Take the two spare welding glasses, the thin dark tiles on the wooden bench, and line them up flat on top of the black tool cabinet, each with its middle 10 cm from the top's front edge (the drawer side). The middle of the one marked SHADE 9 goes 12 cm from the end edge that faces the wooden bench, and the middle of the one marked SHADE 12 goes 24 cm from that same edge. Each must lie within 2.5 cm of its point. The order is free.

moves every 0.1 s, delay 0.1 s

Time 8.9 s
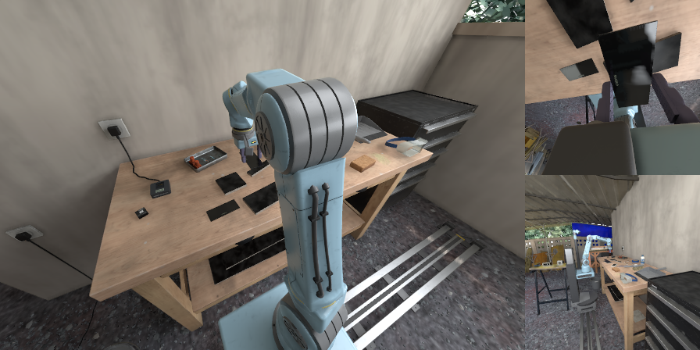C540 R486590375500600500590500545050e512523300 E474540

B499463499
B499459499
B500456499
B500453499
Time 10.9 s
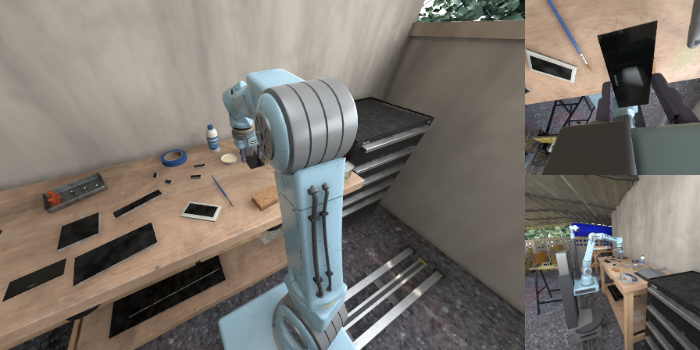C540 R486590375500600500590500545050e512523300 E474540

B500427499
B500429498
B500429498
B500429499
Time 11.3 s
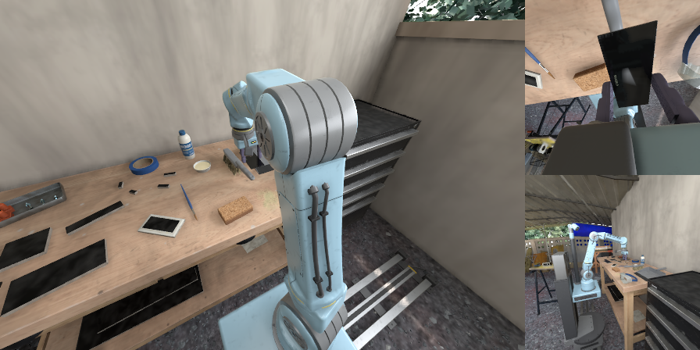C540 R486590375500600500590500545050e512523300 E474540

B501430499
B501431499
B500433499
B500435499
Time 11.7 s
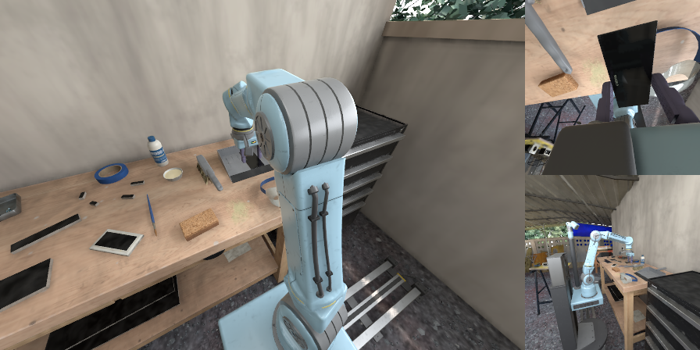C540 R486590375500600500590500545050e512523300 E473540

B501436499
B501438499
B500441499
B500443500
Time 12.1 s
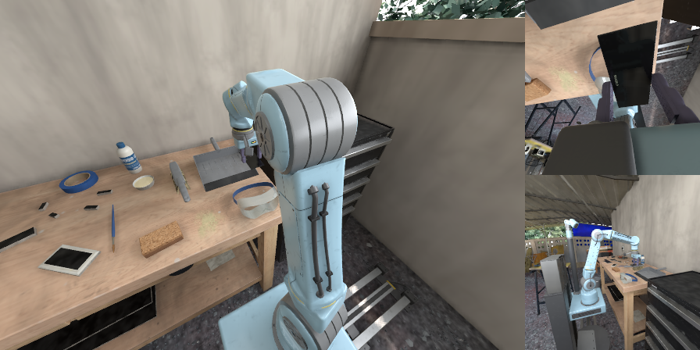C540 R486590375500600500590500545050e512523300 E474540

B501446500
B501449499
B500451499
B501454499
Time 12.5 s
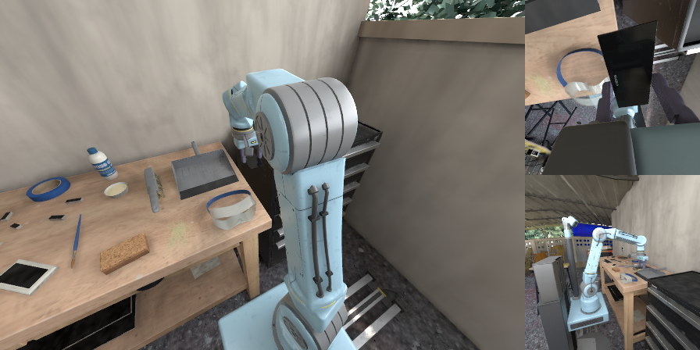C540 R486590375500600500590500545050e512523300 E474540

B501457499
B500461499
B500464500
B501468500
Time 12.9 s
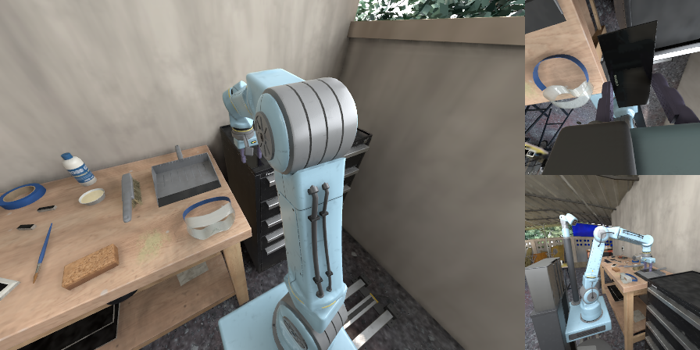C541 R486590375500600500590500545050e512523299 E473540

B501472500
B500475499
B500479499
B500483500
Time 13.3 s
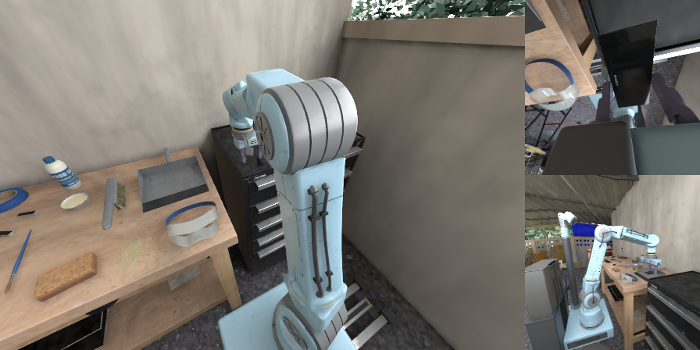C540 R486590375500600500590500545050e512523299 E474540

B500487500
B501490500
B501494500
hold
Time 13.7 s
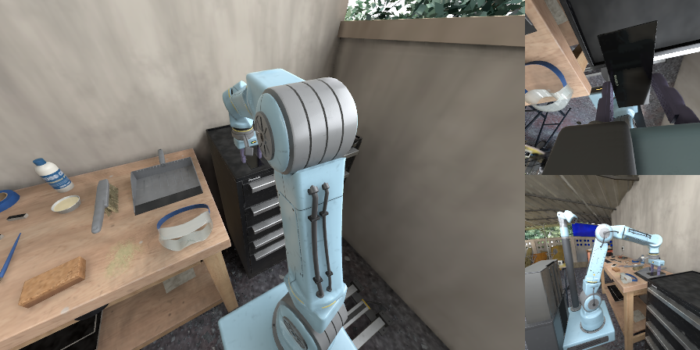C541 R486590375500600500590500545050e512523299 E474540

hold
hold
hold
R500501507
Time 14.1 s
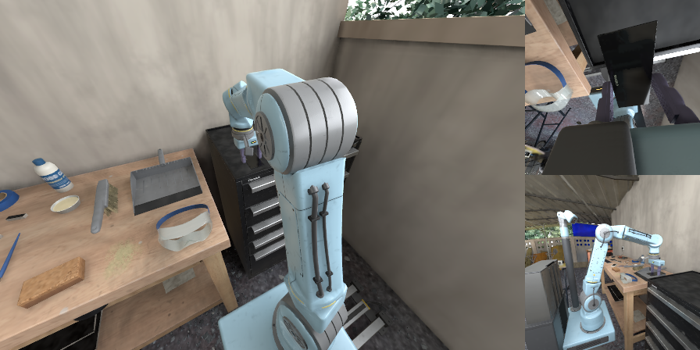C540 R486590375500600500590500545050e512523300 E474540

R501502516
R502506529500499500500
R502510540
R502517547
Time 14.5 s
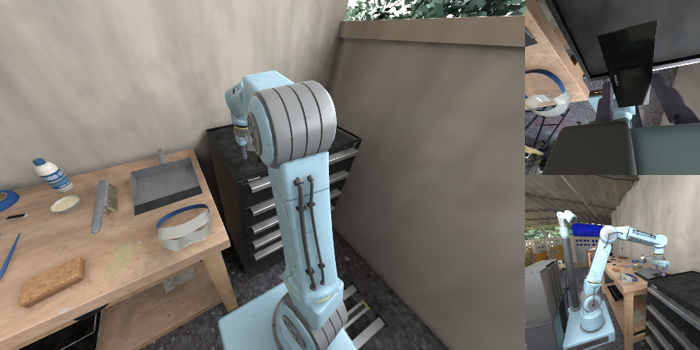C540 R487592387500600500589500546050e507527310 E474540

R502522546500499500500
R502526532
R501528517
R500521506
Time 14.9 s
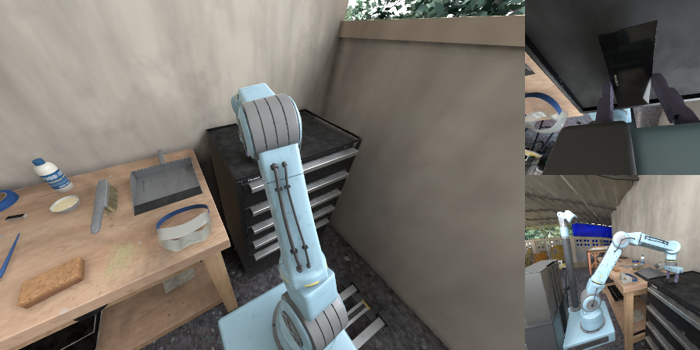C540 R488603401500600499589500546050e503535324 E474540

R499514502
R500509500
R500508499
hold
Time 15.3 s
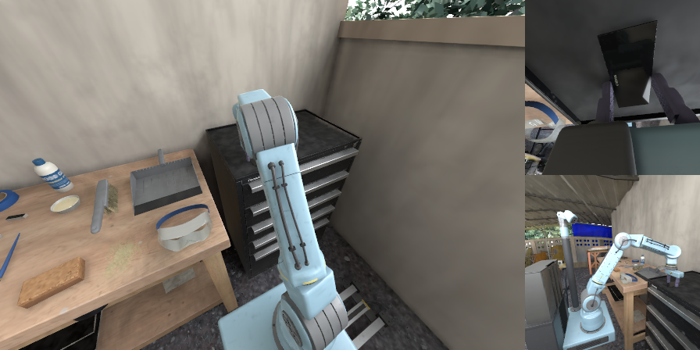C540 R488608402500600500589500546050e502536325 E474540

hold
R500504499500500500516
hold
hold
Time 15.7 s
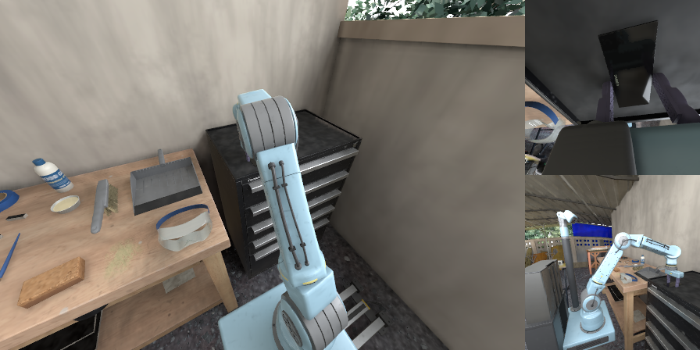C540 R488608402500600500589500546062e502536325 E474540

hold
R500503499
R499498499
R498489498
R498475499
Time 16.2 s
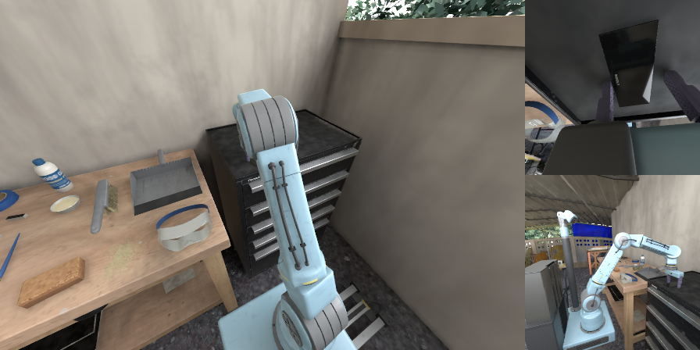C540 R487606402500600500589500546066e502535324 E474540

R498466498
R493469489500499500500
R486476477500496500500
R479483465500488500500
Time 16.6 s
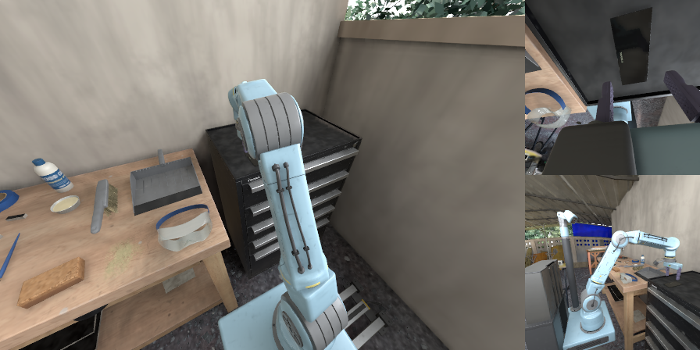C540 R484593397500600500587500549066e504532318 E474540

R474489457500480500500
R473493455500474500500
R473496456500470500500
R474498457500469500500
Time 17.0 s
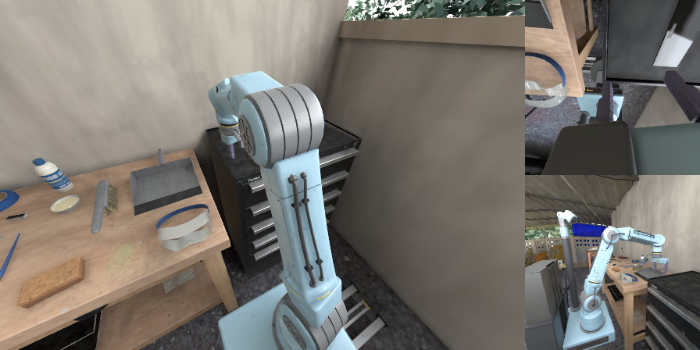C540 R472589377500600501563500577066e507526305 E474540

R474500457499469500500
R474500457500469500500
R473500456500468500500
R474499457500469500500
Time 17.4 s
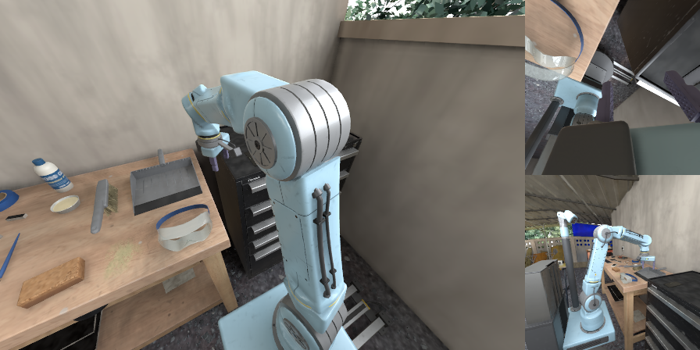C540 R460589358500600500520500598066e510523296 E474540

R474500458500469500500
R474500457500469500500
R474500457500469500500
R476500459500471500500
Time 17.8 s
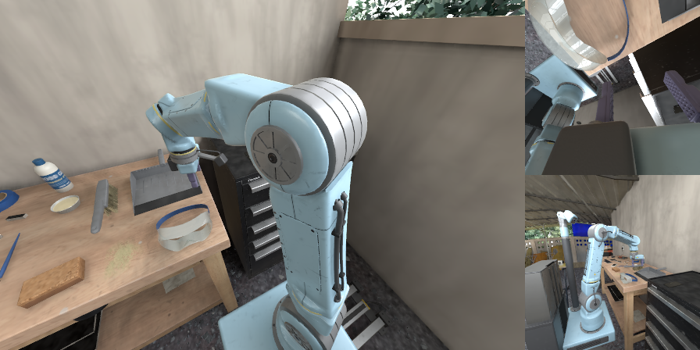C540 R449589339500600501472499596066e511522289 E474540

R478500463499474500500
R483500473499480500500
R489500483500487500500
R495500492
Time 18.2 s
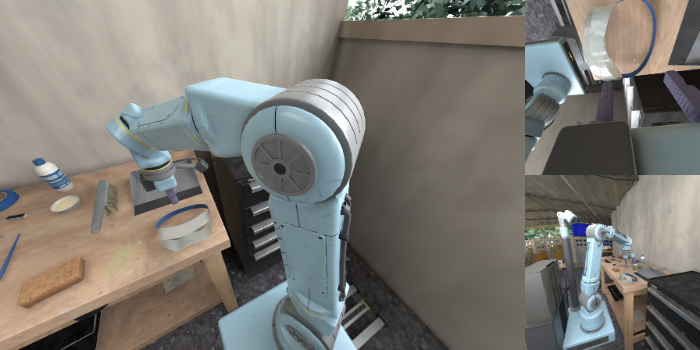C540 R441589327500600500443500582066e510521287 E474540

R499500498500499500500
hold
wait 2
B500503500
B499507500
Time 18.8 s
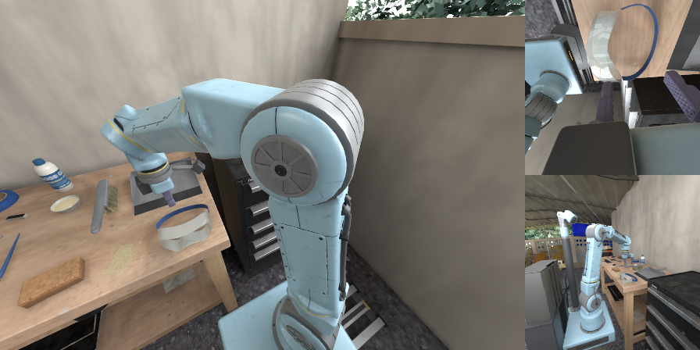C540 R441589327500600500443500582066e510521287 E474540

B499512500
B500516500
R499500500 B500521500
B500526500
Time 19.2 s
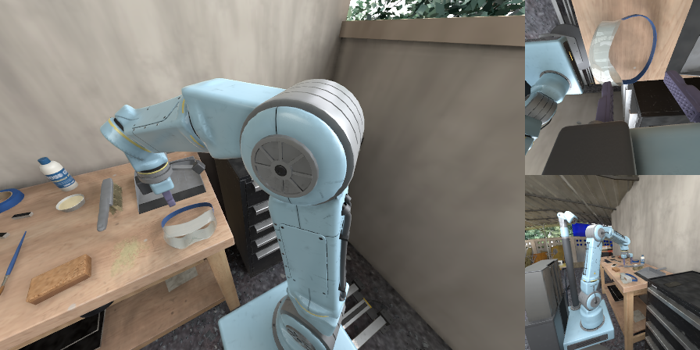C541 R441589327500600500443500582066e509521286 E474540

B499530500
B499534500
B500539501
B499543501
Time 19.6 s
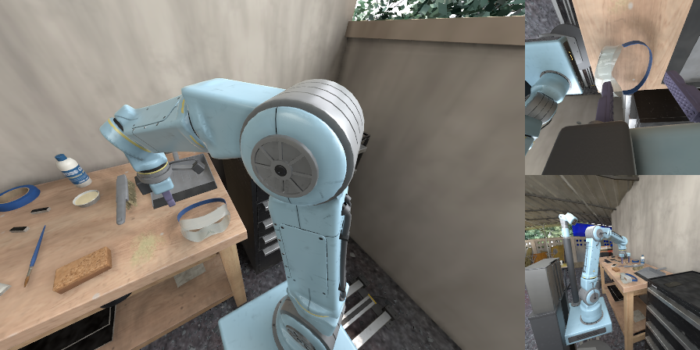C540 R441589326500600500443500582066e508521286 E473540

B499546500
B500550500
B499553500
B499556500
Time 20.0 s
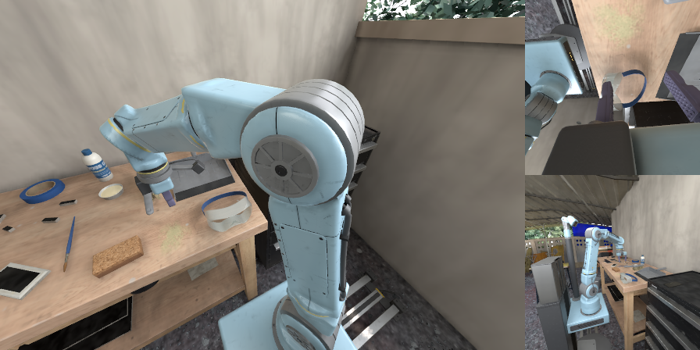C541 R441589326500600500443500582066e507521285 E474540

B499559500
B499562500
B499564501
B499566501
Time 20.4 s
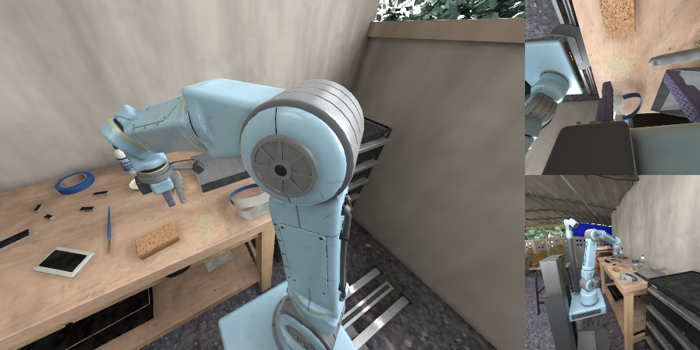C540 R441589326500600500443500582066e507521285 E474540

B499569500
B499570500
B499570500
B499571501
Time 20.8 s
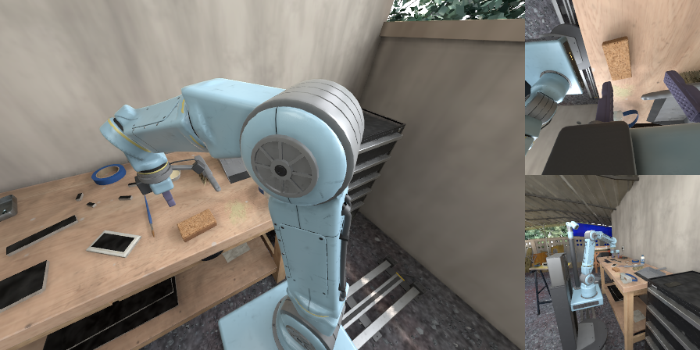C540 R441589326500600500443500582066e507521285 E474540

B499571501
B499571500
B500572500
B499571500
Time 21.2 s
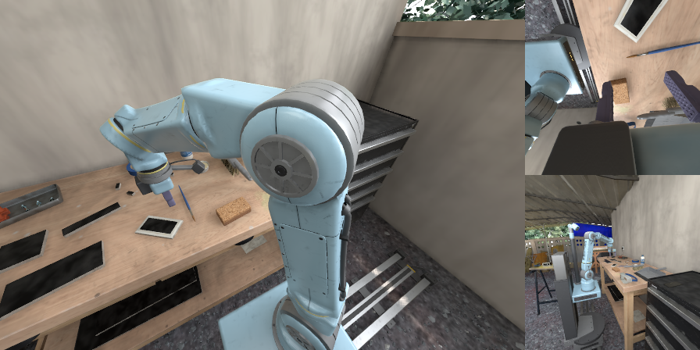C540 R441589326500600500443500582066e507521286 E474540

B499570501
B500569501
B499567500
B499565500
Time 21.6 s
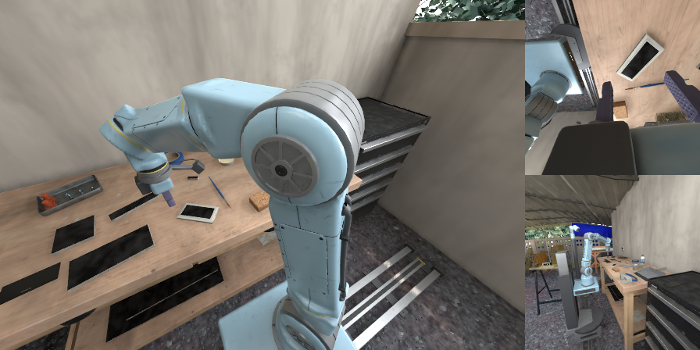C541 R441589326500600500443500582066e507521285 E474540

B499564500
B499562500
B500559500
B500556501
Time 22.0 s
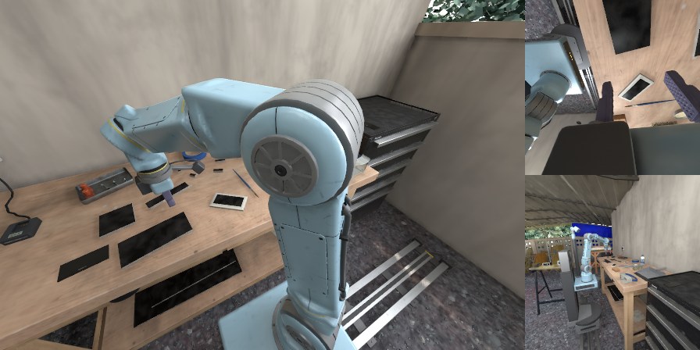C540 R441589326500600500443500582066e507521286 E474540

B499553501
B499549500
B500546500
B500542500
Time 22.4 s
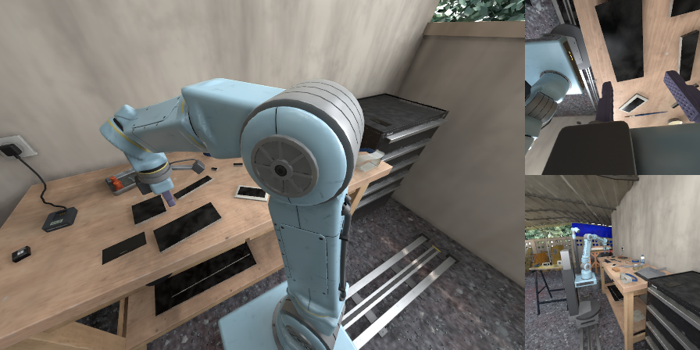C540 R441589326500600500443500582066e508521286 E474540

B499538500
B500533500
B500529500
B499525500
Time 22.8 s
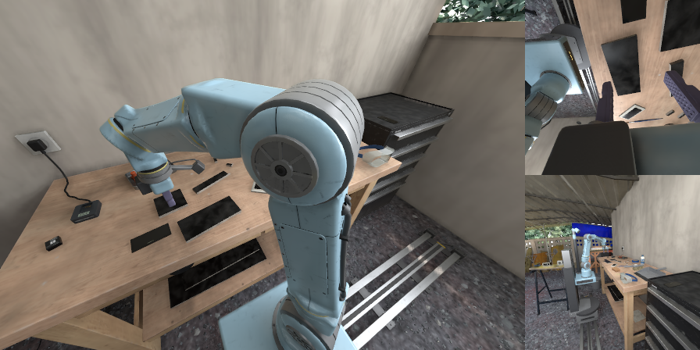C540 R441589326500600500443500582066e509521286 E474540

B500521500
B500516500
B500511500
B500506501
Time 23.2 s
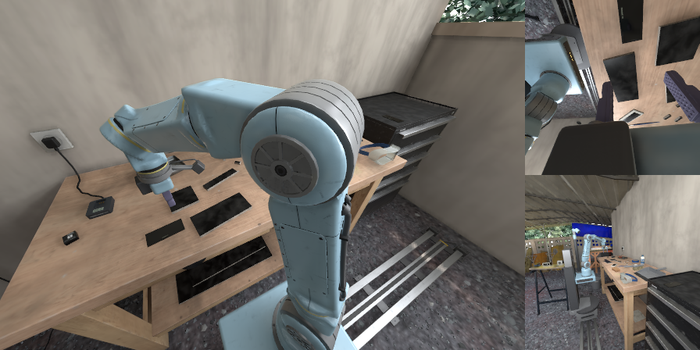C540 R441589327500600500443500582066e510521287 E474540

hold
hold
hold
hold
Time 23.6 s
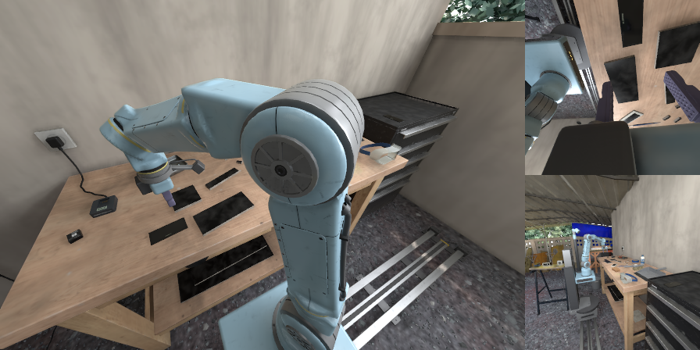C540 R441589326500600500443500582066e510521287 E474540

R496506498
R490514495
R481527491
R476539489
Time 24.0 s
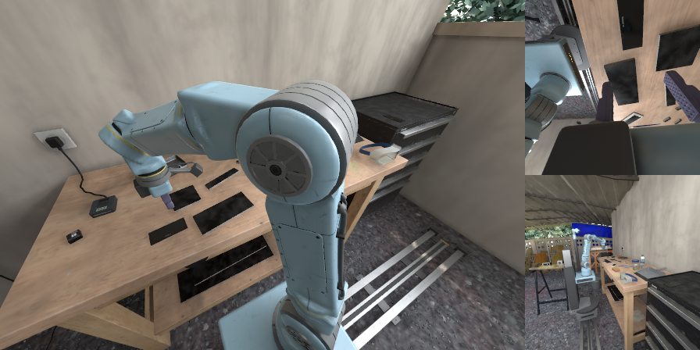C540 R438593325500600500443500582066e506522289 E474540

R478546490500501500500
R483546492
R490536495
R496522498
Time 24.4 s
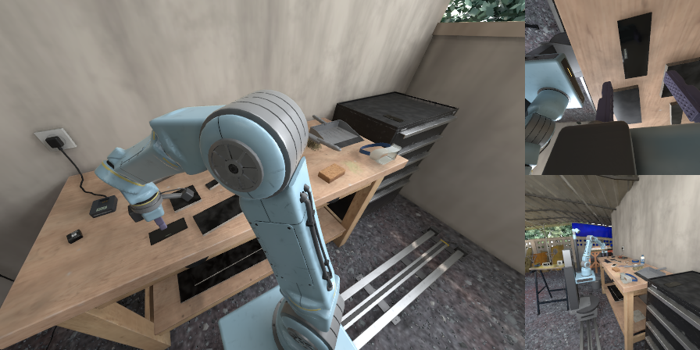C540 R429613321501600500443500582066e496526294 E474540

R500510499
hold
hold
hold
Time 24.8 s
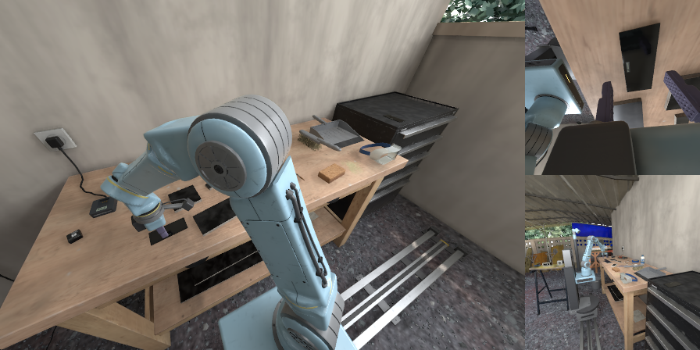C540 R428617321500600500444500583066e495527294 E474540

hold
R501505505
R501512510
R501521509
R501525506
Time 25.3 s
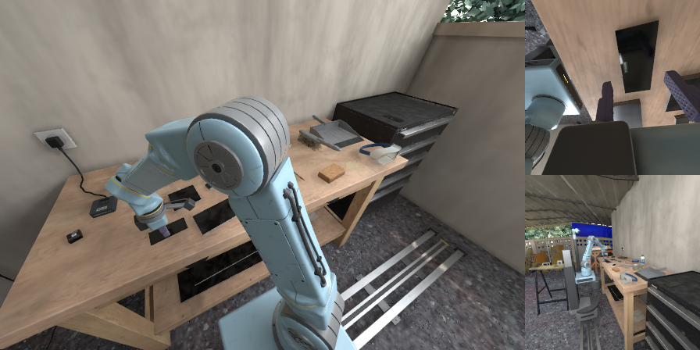C540 R429621324500600500443500582066e492528297 E474540

R501521503
R500513501
R500505499
hold
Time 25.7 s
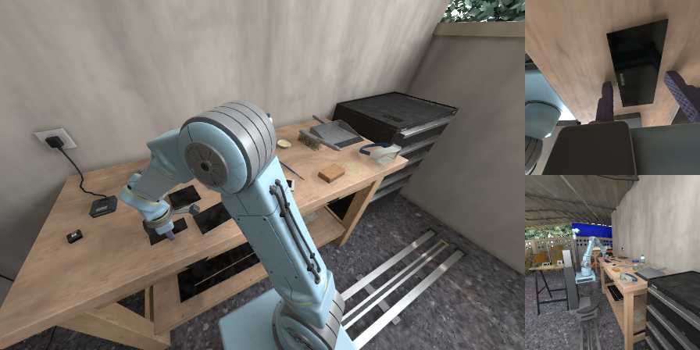C540 R429628325500600501443500582066e490529299 E474540

R500503499
hold
R500503499500500500460
R500503499500500500460
R500503499500500500460
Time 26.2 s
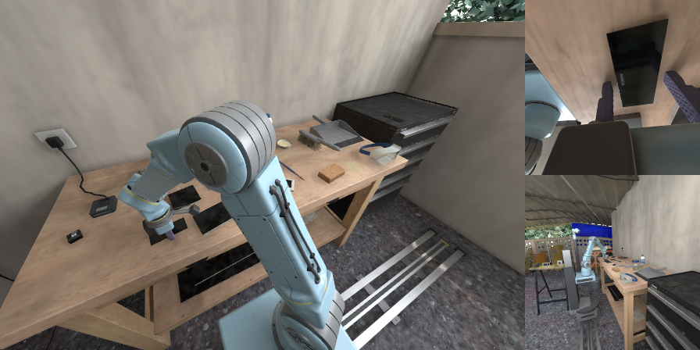C540 R429628325500600501443499582057e490529299 E474540

R500503499499500500460
R500502499499500500490
R500496499500500500490
R500487499500500500490
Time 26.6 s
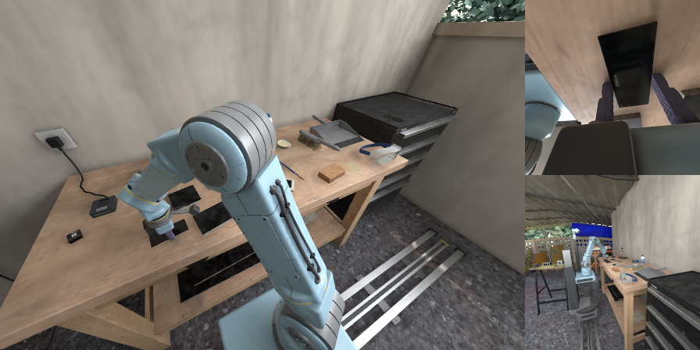C540 R429628325500600500443500583050e490529298 E474540

R500469500
R502455502500502500500
R508448508500509500500
R516449515500516499500
